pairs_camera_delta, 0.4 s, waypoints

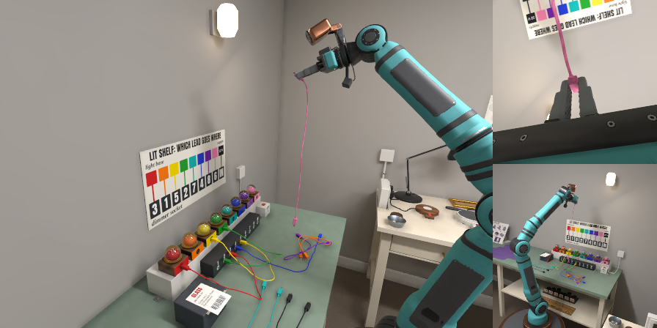R 184 -301 859, -84 24 50, -44 26 -86, 12. Camera 681, 1 -96 -29

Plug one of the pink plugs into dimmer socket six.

position x=+0 y=+0 z=+0 grip=-12
